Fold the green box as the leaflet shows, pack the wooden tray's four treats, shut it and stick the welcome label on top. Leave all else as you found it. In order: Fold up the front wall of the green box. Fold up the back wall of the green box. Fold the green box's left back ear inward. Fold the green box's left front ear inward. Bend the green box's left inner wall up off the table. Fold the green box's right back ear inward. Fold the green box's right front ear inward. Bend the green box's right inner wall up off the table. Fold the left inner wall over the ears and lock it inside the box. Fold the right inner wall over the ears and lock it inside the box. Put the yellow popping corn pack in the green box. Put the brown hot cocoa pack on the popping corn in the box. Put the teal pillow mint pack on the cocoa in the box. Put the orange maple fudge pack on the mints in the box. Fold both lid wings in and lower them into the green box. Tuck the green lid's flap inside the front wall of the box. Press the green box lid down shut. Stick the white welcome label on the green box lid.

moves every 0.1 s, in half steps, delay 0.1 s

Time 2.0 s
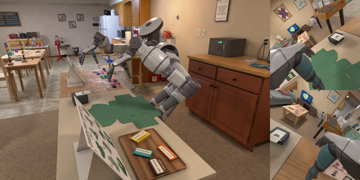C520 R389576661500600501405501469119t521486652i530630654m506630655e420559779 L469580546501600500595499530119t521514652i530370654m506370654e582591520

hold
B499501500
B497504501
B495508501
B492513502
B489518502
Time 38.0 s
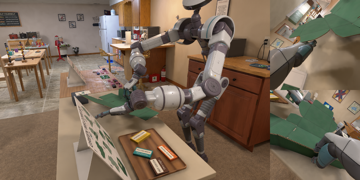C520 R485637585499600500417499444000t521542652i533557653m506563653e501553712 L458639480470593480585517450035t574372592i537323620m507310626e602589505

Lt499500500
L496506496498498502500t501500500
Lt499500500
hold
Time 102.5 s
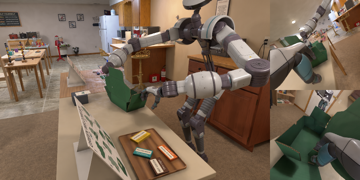C520 R457633583500600500545500411000t525547653i531566654m506559650e494541695 L518617528476592530558538428068t521487653i530398655m506398654e650553471

L494488534492468492500t500502500i500498500m500496500
L494492532494464494500
L496494530496464494500t500503500i500497500m500495500
L496496530496466494500t500501500i500499500m500498500e502498498
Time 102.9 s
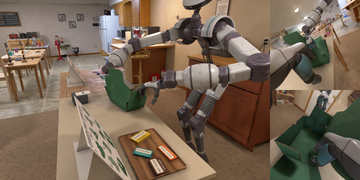C520 R457633583500600500545500411000t525546653i531566654m506559650e494541695 L517614534476595518576530442073t521488653i530395655m506395654e651547469

Re500506492 L496498528496466494500t500501500i500499500m500498500e502518504
L494498528498466494500m500500501
L494498524500464498500m500501500
L498504520500462502500t500501500i500498500m500501500
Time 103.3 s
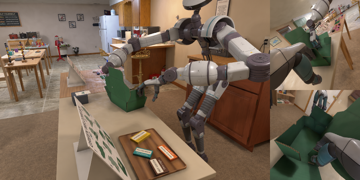C520 R457633583500600500545500411000t525546653i531566654m506559650e493540695 L517613540477597511588526460075t521490653i530395655m506392655e651552470

L500508516500462504500t500502500i500497500m500499500
L500508518500460504500t500501500i501497499m500500499
L498506518500460504500t500504500i501494499m500497500
L498508518500460504500t500501500i501495499m500499500
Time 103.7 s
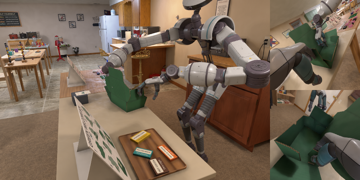C520 R457633583500600500545500411000t525546653i531566654m506559650e493540695 L518613544472596505595528486077t521491653i530394654m506393654e653564475

L498508518498460504500t500504500i500492500m500496500
L498508518498460502500t500504500i500492500m500496500
L498506518498462500500i500492500m500497500e473566542
L496506516500466500500t500501500i501495500m500499500e469558540
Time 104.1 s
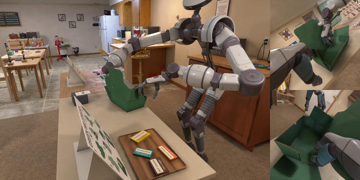C520 R457633583500600500545500411000t525546653i531566654m506559650e493540695 L518613548469595497594531512087t521495653i529387654m506388654e650578483

L494510518498468502500t500501500i501496500m500499500
L492514520496468504500t500502500
L488514520494464506500t500503500i501496500m500497500
L486514520494462508500m500498500
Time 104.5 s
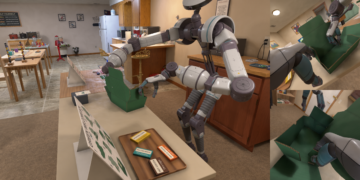C520 R457633583500600500545500411000t525546653i531566654m506559650e493540695 L517613552468594489588534533091t521497653i530384655m506387654e644591493

L486514520494462508500
L486514522494462506500i501499499e451564573
L488512516494472504500
Li501500500
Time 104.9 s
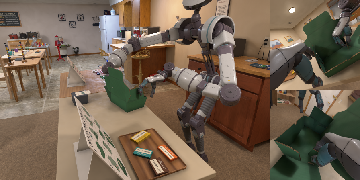C520 R457633583500600500545500411000t525546653i531566654m506559650e493540695 L515614555466591478574541553094t521499653i530383654m506386654e636603507

L496508500i501500500
hold
Li501501500
Li501502500m500501500
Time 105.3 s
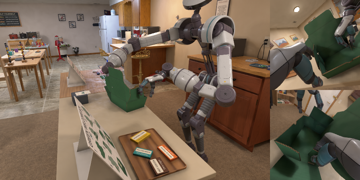C520 R457633583500600500545500411000t525546653i531566654m506559650e493540695 L515614556466591475572542555094t521499653i530383654m506386654e636604508

L490508506498490500500t500499500i500503501
L484510516496476504500t501495500i500506501m500502500
L480510520494472504500t501487501i500510501m500504500
L478510516492476504500t501481501i500515501m500507500
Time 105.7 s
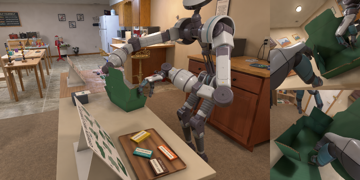C520 R457633583499600500545500411000t525546653i531566654m506559650e493540695 L514615557467590471565544561089t521496653i529385654m506387654e630609516

L482510508492486504500t501479499i501518500m500509499
L486510502492494504500t501484498i501516499m500508499
L486510496494500504500t501490498i501514499m500508499
L486508496494502504500t500496499i501512499m500508500e496496492
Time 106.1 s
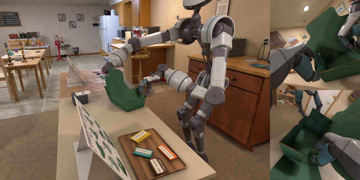C520 R457633583500600500545500411000t525546653i531566654m506559650e493540695 L511615558466587463558550565056t522474653i529398654m506397654e627611521

L486508496492502506500t500501500i501507500m500505501e498494490
L486510496492502506500t500505501i501503500
L486510494492502506500t500511501i501496500m500496501
L486510494492502506500t500506500i501499500m500501500
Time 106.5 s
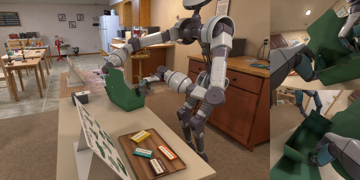C520 R457633583500600500545500411000t525546653i531566654m506559650e493540695 L509616558462583459556556562051t521476653i529405654m506403654e627610519

L484510494492506506500t500507500i501496500m500498500
L484510496494512504500t500503500i501498501m500501500
L486510496498522500500t501506501i501494501m500496500
L486512496504530494500t501505500i501494500
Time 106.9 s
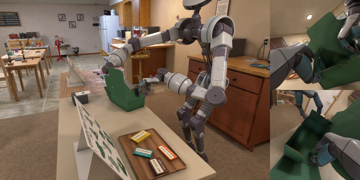C520 R457633583500600500545500411000t525547653i531566654m506559650e493540695 L507616557456579457556561556063t520485653i529401655m506402655e629609516

L486512494508534488500t502504500i501495500e525458438
L488514494512534484500t501501500e519454438
L490512496510526486500t501501500i501498500
Lt500494500i501502500m500501500
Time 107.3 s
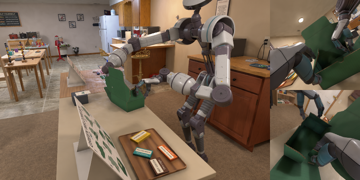C520 R457633583500600500545500411000t525546653i531566654m506559650e493540695 L505618558455584471571554545072t522490653i529395655m506398654e632601506

L494506498t500491500i500505500m500502500
Li500506500
hold
hold
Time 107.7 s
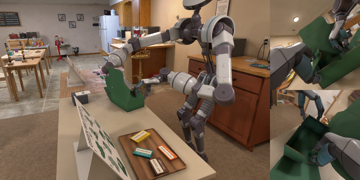C520 R457633583500600500545500411000t525547653i531566654m506559650e493540695 L505618558455585474573552543068t521486653i529395655m506400654e633601505

Li501506500m500501500
L496508498500508498500
R502528498500496500500 L496512500502524494500
L496516502504536492500t500494500
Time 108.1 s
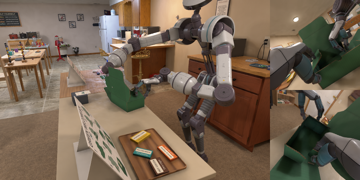C520 R457633583500600500545500411000t525547653i531566654m506559650e493540695 L505618558454585475575552541067t521486653i529396655m506401655e634599502

R502528496 L494516502504540490500t500494500i501506500m500501500
L492518502504538486500t500496500i501505500e511442444
L490518500504536482500t500499500i501503500m500499500e499438446
L488518498506536480500t500505500i500498500m500496500e493436448
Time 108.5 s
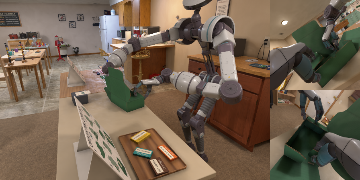C520 R457633583499600499546500411000t525546653i531566654m506559650e493540695 L505620560456589488586546521061t521482653i530400655m505401654e636588492

L490520500506538480500t500506500i500496500e491438454
L492518496504536480500i500497500e489440458
L496514494502532480500t500505500i500496500m501496501e485440462
L498510492502526480500i500497500m501497501
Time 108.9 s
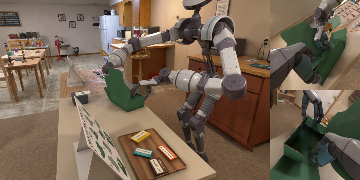C520 R457633583499600499546500411000t525546653i531566654m506559650e493540695 L504622561465594499594535499070t522487653i530397655m505396654e634577484

L498510490502522482500t500505500i500495500m501495501
L498510490502522482500t500502500i500498500m500498500
L498508490500520484500t500503500i500497500m500497500
L496508486498522484500t500501500m500499500
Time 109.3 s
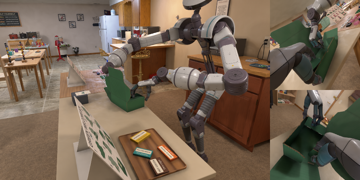C520 R457633583499600499546500411000t525546653i531566654m506559650e493540695 L505623560476597503596524484080t522492653i530393655m506390655e631568479

L494508482498528484500i500499500
L490508478498532484500m500499500
L486506476498532488500t500495500i500503500m500502500
L484506478498528492500t500488500i500508500m500505500
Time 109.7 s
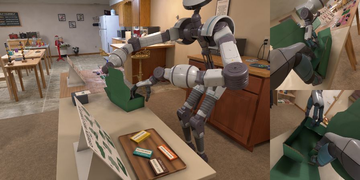C520 R457633583499600499546500411000t525546653i531566654m506559650e493540695 L505623558485599505592515465082t522492653i530391655m506388654e626558475

L484506482500522494500t501479499i500513500m500508500
L484506484500520494500t500489500i500507500m499505500
L482506484500522496500t500501500i500499500m499501500e474470494
L480506482498526496500t499508500i500498500m499508500
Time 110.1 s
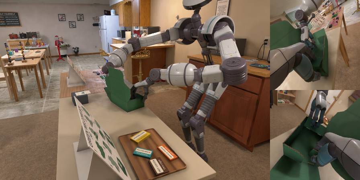C520 R457633583499600499546500411000t525546653i531566654m506559650e493540695 L503624555489599506586513450057t522476653i530402655m506393654e622552474

L478508482498528496500m499510500
L478506484498528496500t500501500m499500500
L480506486500524496500t500493500i500504500m500498500
L480506490500522496500
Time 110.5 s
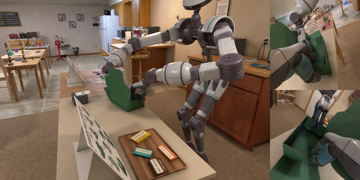C520 R457633583499600499546500411000t525546653i531566654m506559650e493540695 L499624552491599507574511434063t521482653i530400655m505397654e616548474

L480506490498522496500
L480506490498524498500t500496500i500504500m500502500
L480508490498524496500t500496500m500503500
L484510492494520494500i500504500m500503500
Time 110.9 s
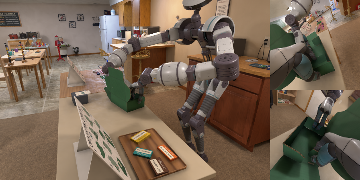C520 R457633583499600499546500411000t525546653i531566654m506559650e493540695 L496624551493600507563510423054t522475653i530404655m506396654e611549476

L488508494486510490500t500497499i500504499m500503499e462482509
L494510496482504488500t500497499i499505499m500503499e462476507
L496510498484500488500m500502500
L498514498490500490500
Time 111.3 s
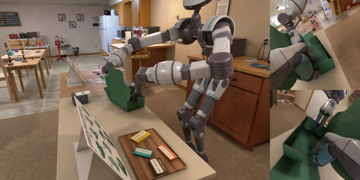C520 R457633583499600499546500411000t525546653i531566654m506559650e493540695 L495625550500600499557499418047t522471652i530406654m506400654e604546478

L498510496494498494500t500499500i500503500m500501500
L500512492i500503500
L500512492500500500500t500498500m500501500
L500512492502500502500i500503500m500501500
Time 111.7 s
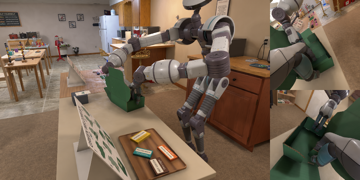C520 R457633583499600499546500411000t525546653i531566654m506559650e493540695 L496626550503600495558494418045t522470652i530408654m506401654e603546478

L500510492504500502500i500503500m500501500
L500510492504500502500t500499500i500503500m500502500
L500508492504500502500t500499500i500504500
L500506492504500502500t500498500
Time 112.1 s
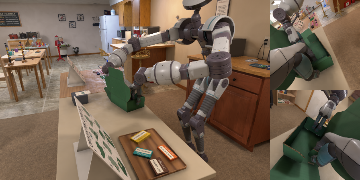C520 R457633583499600499546500411000t525546653i531566654m506559650e493540695 L496627549501600498558497418042t522468652i530409654m506403654e605547478

L502506490506500504500m500501500
L502506490506500504500i500505499m500501500
L502506490506500504500t500499500m500501500
Lt500499500m500501500
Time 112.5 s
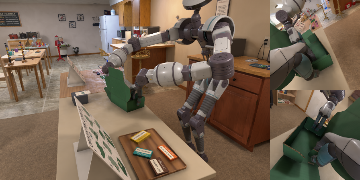C520 R457633583499600499546500411000t525546653i531566654m506559650e493540695 L497628548499600501558502418040t522467652i530409655m506404654e608548477

Lt500499500
Lt500499500
Lm500501501
Li500505500
Lt500499500m500501500
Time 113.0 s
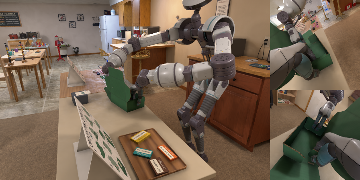C520 R457633583499600499546500411000t525546653i531566654m506559650e493540695 L497628547498600502558503418038t522466652i530410654m506405654e609549477

Li500506500
Lt500498500i500506499m500502500
hold
Lt499498500i500506499m500502500
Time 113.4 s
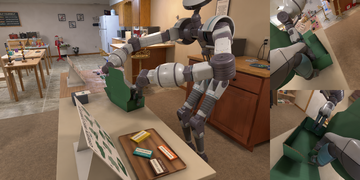C520 R457633583499600499546500411000t525546653i531566654m506559650e493540695 L497628547498600502558503418035t522464652i530411655m506407654e609549477

Li500506499
hold
Lt500499500i500506499m500501500
Lt500499500
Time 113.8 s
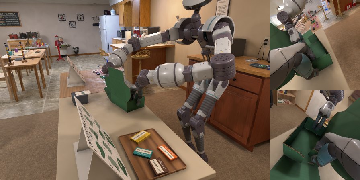C520 R457633583499600499546500411000t525546653i531566654m506559650e493540695 L497628547498600502558503418032t522463652i530412655m506408654e609549477

Lt500499500i500506499m500501500
Lt500499500m500501500
Lt500499500i500506499
Lt500499500m500501500
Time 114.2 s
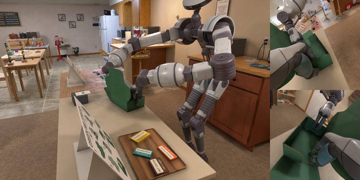C520 R457633583499600499546500411000t525546653i531566654m506559650e493540695 L497628547498600502558503418030t522462652i530413655m506409654e609549477

Lt500499500m500501500
Lt500499500i500506499
Lt500499500m500501500
hold
